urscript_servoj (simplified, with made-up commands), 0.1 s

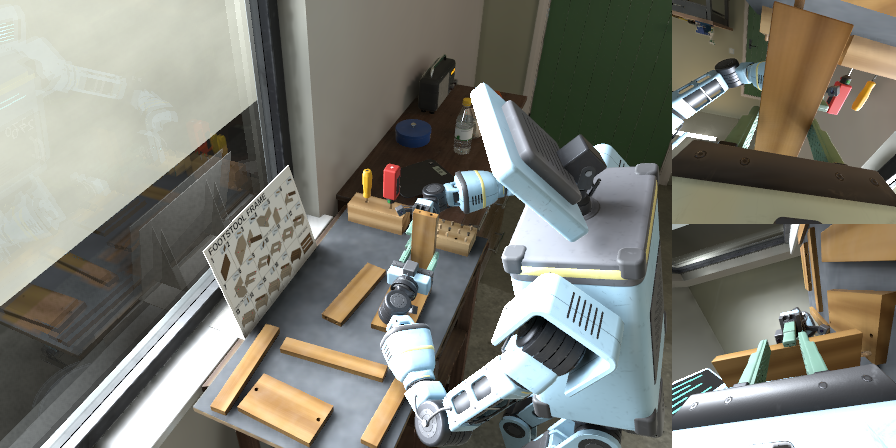R joints 58 53 -57 92 158 -59 -10, 459 -159 998, -1 100 0, 0 0 -100, 40. L joints 44 14 -48 97 108 -40 108, 408 -120 991, 1 -100 7, 100 1 0, 64. Torso joints 472. Base. Camera 37 1063 2078, 37 -69 -62, -89 -45 -4
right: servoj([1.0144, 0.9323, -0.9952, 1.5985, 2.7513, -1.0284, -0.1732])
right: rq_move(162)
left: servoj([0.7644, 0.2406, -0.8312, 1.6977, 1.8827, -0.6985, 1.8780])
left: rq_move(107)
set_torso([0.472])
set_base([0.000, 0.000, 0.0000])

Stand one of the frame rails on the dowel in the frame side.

right: servoj([1.0220, 0.9305, -0.9936, 1.5931, 2.7515, -1.0330, -0.1693])
left: servoj([0.7741, 0.2563, -0.8622, 1.6701, 1.8361, -0.7015, 1.8910])
left: rq_move(130)
set_torso([0.470])
set_base([0.000, 0.000, 0.0002])
